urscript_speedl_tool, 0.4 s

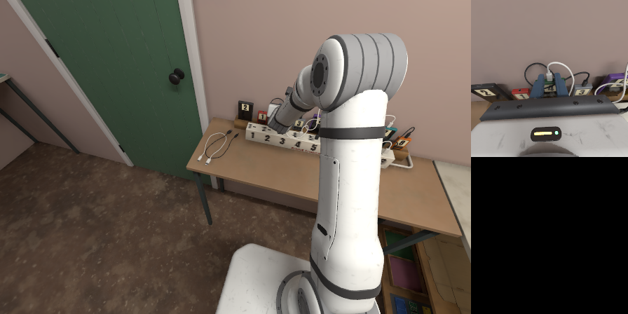R 206 528 694, 25 41 88, 96 0 -28, 21. Base. Camera 705, 0 78 62, 100 0 0

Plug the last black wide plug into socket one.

speedl(in_tool([-0.022, 0.003, -0.186, 0.32, -0.25, -0.62]), a=5)
rq_move(207)
set_base([0.000, 0.000, 0.000])
